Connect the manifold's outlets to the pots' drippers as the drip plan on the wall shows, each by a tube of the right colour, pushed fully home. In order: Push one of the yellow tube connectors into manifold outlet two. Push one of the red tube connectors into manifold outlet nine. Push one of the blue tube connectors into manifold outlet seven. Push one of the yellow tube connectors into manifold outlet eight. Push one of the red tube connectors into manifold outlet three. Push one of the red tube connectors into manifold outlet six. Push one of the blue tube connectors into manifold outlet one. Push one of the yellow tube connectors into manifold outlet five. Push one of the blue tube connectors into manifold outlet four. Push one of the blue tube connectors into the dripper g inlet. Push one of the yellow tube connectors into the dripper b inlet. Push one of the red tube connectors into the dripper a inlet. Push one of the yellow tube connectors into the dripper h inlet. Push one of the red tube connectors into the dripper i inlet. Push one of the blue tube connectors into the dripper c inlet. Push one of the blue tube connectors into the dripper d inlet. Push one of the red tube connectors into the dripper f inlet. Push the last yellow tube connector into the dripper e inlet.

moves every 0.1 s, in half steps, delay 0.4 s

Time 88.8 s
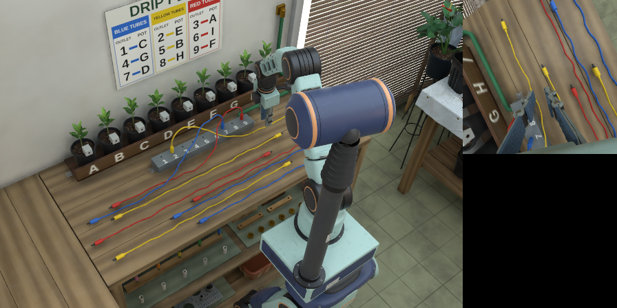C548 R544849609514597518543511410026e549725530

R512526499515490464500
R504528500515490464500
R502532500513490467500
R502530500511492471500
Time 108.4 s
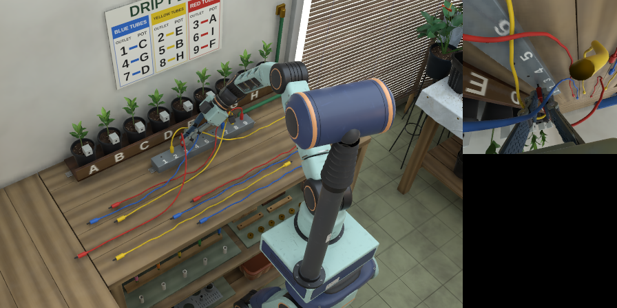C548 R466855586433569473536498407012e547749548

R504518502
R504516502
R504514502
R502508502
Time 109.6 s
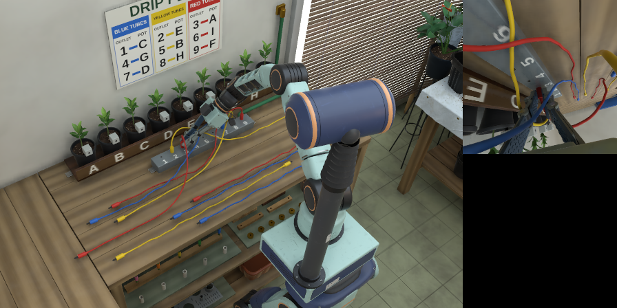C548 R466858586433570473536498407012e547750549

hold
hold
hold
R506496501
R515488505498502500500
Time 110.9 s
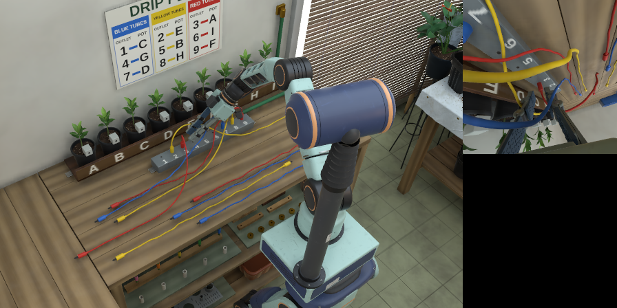C548 R473848589435572478527494404026e549741544

R512476443492530481500
R525496429492532481500
R531506425494532480500
R533508424494530480500
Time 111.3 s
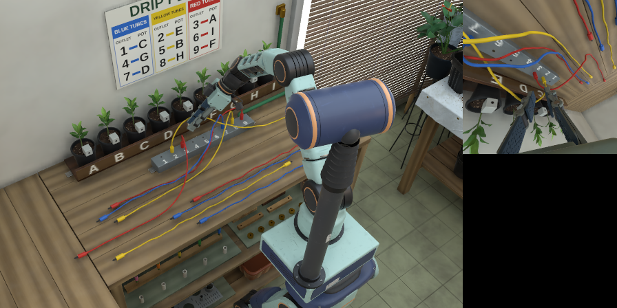C548 R473832584443581490499487401026e545722526

R535510424492530481500
R537510422492532479500
R537508422492532479500
R533510422492530481500
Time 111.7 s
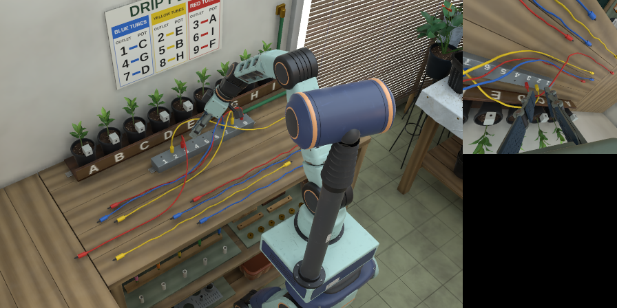C548 R478831569453588498473484405026e545712510

R529514427492530481500
R519520432492532479500
R500536444492532479500
R481550454494532478500
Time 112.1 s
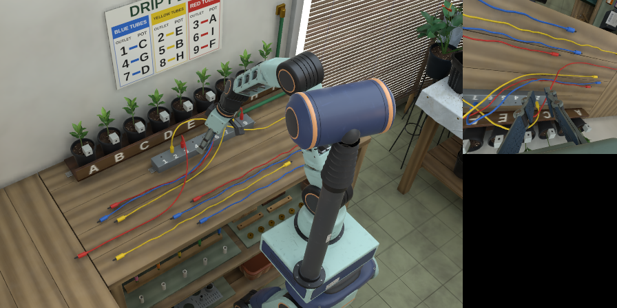C548 R486833552466594503449484415026e546706496

R470552465494532480500e418532482
R467544471492532481500
R474518478492532483500
R485494487491532487500
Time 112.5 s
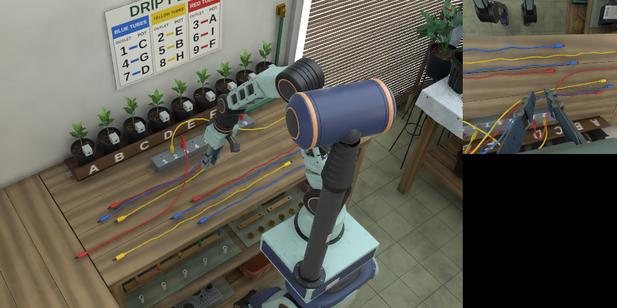C548 R489839538482598504429489431026e538707490

R493486495487532493500
R498494498484530498500
R498504500480532502500
R500510498480532506500
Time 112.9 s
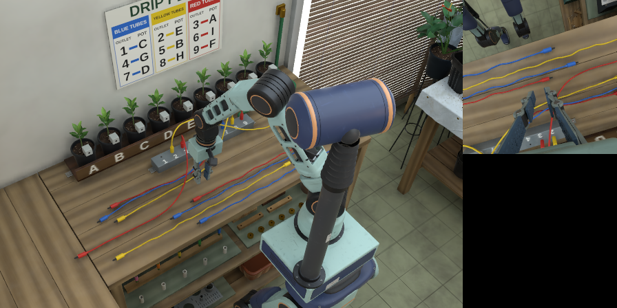C548 R482846533496600501413497450026e525713486

R500514498480532506500
R500512498480532506500
R498512500480530506500
R500512498480530506500
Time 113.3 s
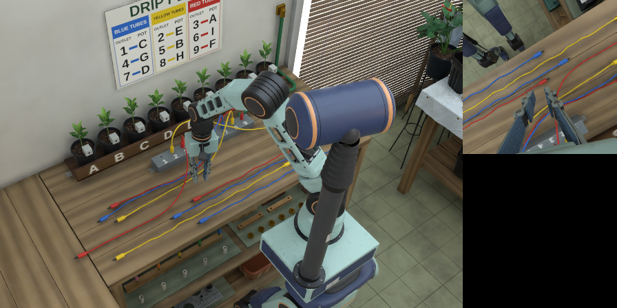C548 R482845532496599489404494473026e524715490

R498514498480532506500
R500514498480532504500
R500512500480532504500
R498512498480532506500
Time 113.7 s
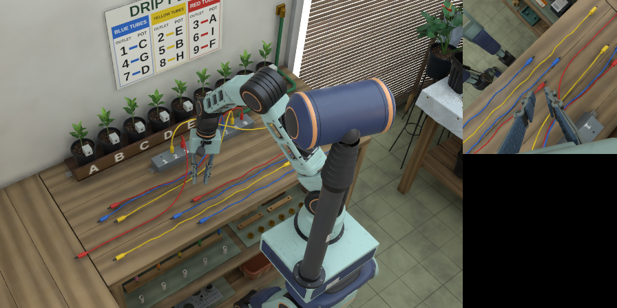C548 R482848532488597477401487497026e523718497

R500514498480532506500
R500512500480532506500
R498512500480532506500
R498512500480532506500e499516526
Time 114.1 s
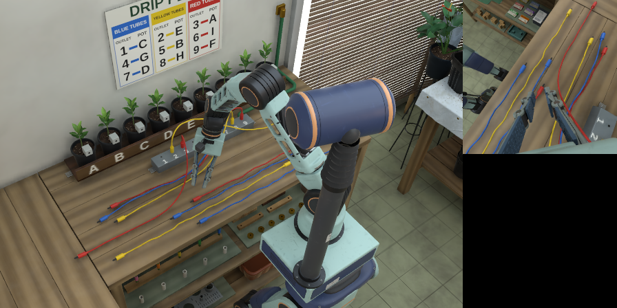C548 R481850532480593468403486520026e523720502

R498512498480532504500e500516524
R500514500482532504500e505514528
R500512500482532506500
R498512500480532506500
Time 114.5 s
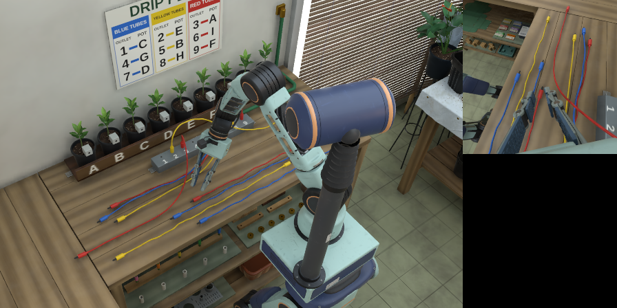C548 R481853532465585461413487548026e524724511

R498512500480530506500
R498512502482528504500
R500514498486522503500
R500514498492514503500
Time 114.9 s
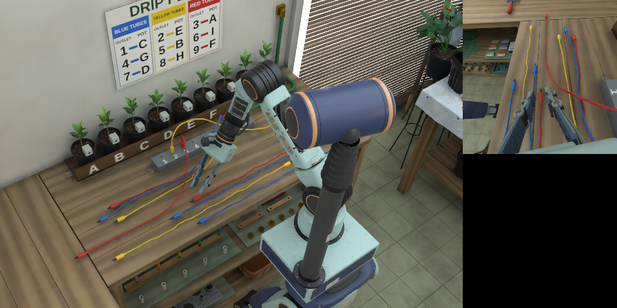C548 R481856531453578459428493569026e525727517

R500512500496508500500
R500508500
R500504500
hold
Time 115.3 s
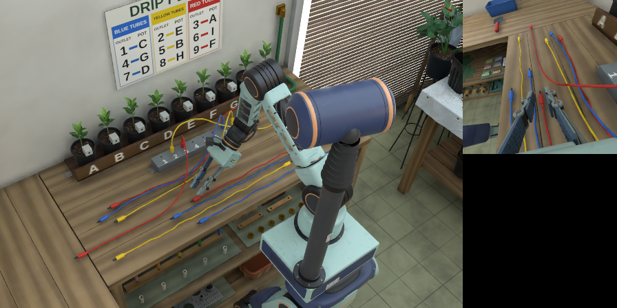C548 R480859532443572460442500581026e526730522

hold
hold
R502508500500498502500
R502516502
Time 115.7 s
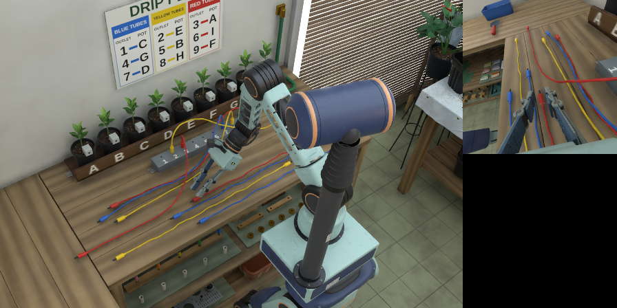C548 R480860532442571460444501583026e526731523

R502526504498498500500
R504534504498498500500
R502530502
R502522500
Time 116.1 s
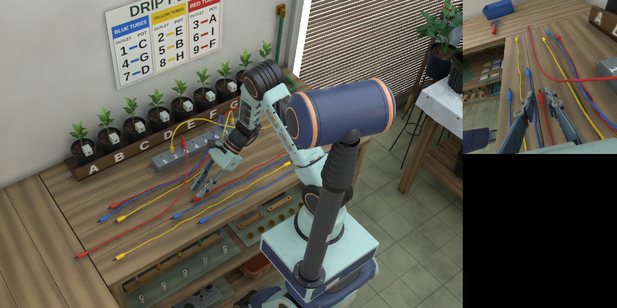C548 R481862532442571460443500582026e526732524

R500512500
hold
R500508500502498500475
hold
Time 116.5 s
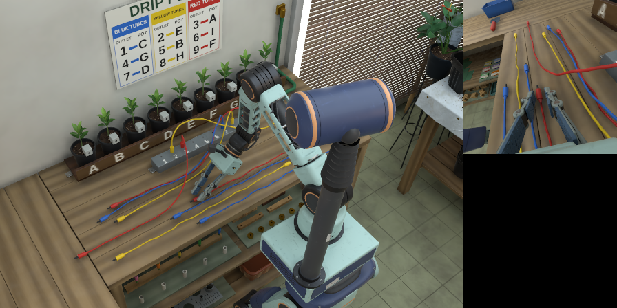C548 R481868532442570458442501582026e525737527

hold
hold
hold
hold
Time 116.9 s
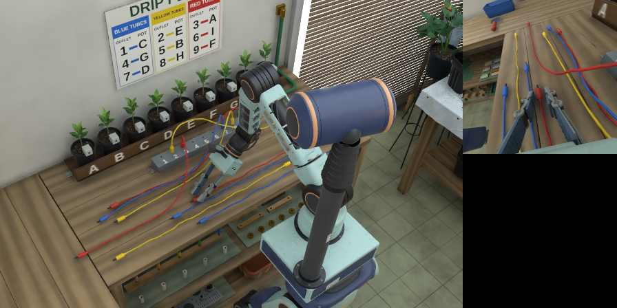C548 R481868532442570458442501581018e524738528

hold
hold
R500494500
R500484500502500498500
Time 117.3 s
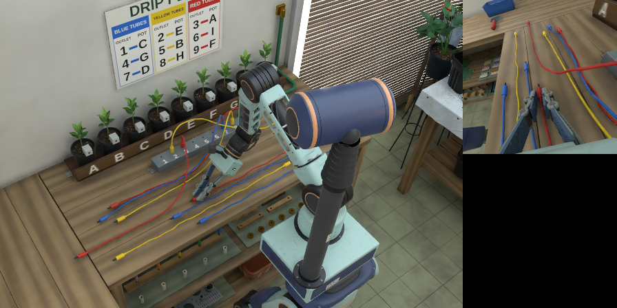C548 R481868532442570458442500581012e524738528

R500458502507498493500
R502438502513498487500e508434435
R506420503518496480500e513418408
R509412507524494476500e522416395
R510414515525494471500
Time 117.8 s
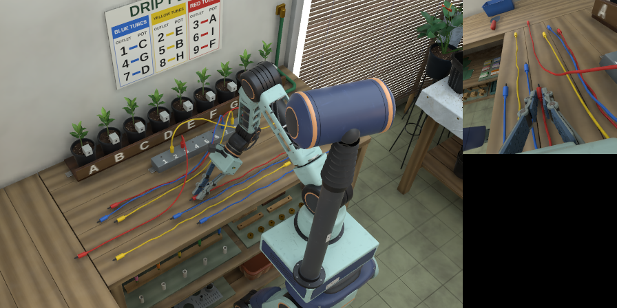C548 R481864532444572460441500581012e525733525

R511424527525496469500
R509444553527496469500
R509464575527494471500
R511478589527494471500
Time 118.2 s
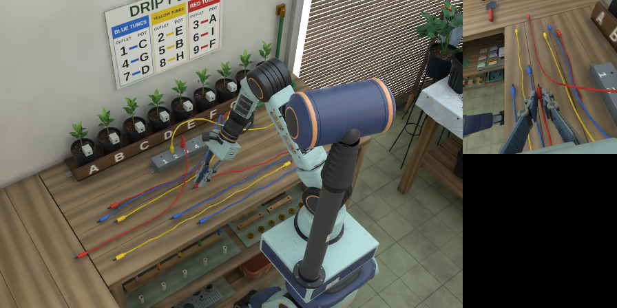C548 R483847534458586471439497579012e529716504

R514484597527496471500
R512484597527496471500
R512486597527496471500
R511486595529496471500
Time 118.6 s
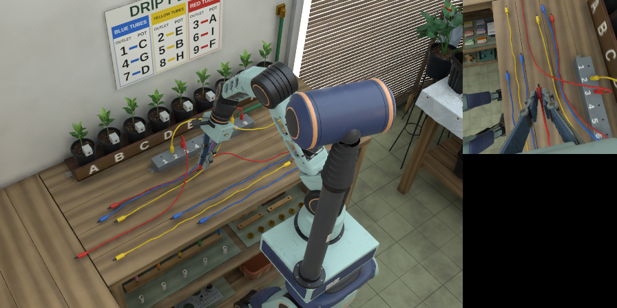C548 R485837548479597488435496576012e528714495

R513484595529494473500
R514484597529494471500
R511488595527496471500e442556500
R506500586529496471500
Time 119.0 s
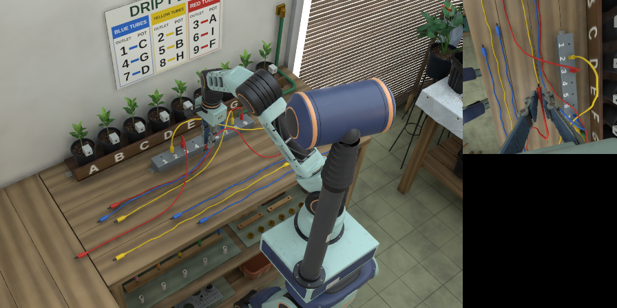C548 R488834569500600507432495573012e518720494

R503514568529494471500
R499532550529494471500
R494548539529494471500
R493556531528494473500
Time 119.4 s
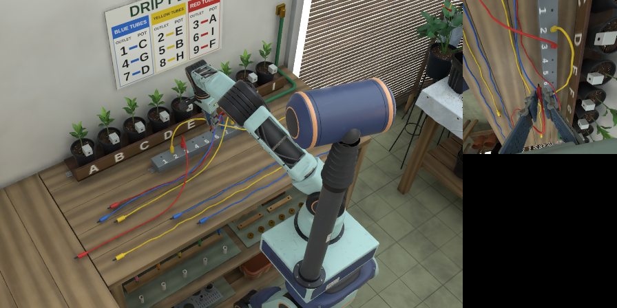C548 R490832587518595524429496570012e510728495

R493556527526494473500
R494552521520496480500
R497546514513498487500
R499536506507498493500
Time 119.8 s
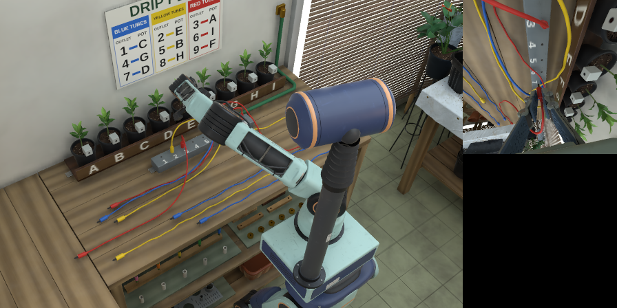C548 R490841598538581546425498566012e494749491

R500526502
R500516500
hold
R500502500
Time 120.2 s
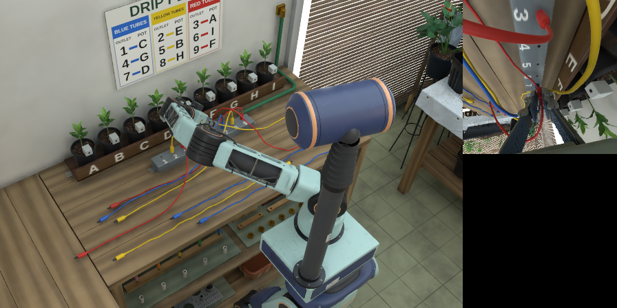C548 R489849601545571554424500564012e488763490

hold
hold
R500502500498500498500
R500506500496500498500
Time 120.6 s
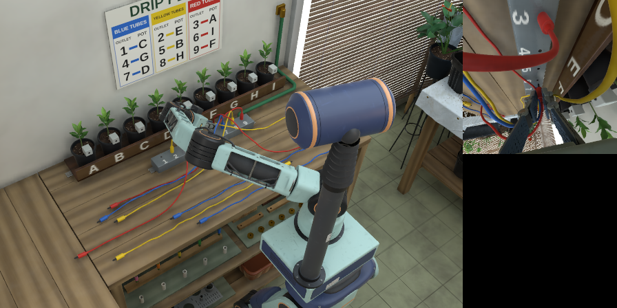C548 R489852602545570555423499564012e487766489

R498512500496500498500
R498518500496500498500
R498522500498500498500
R500524500
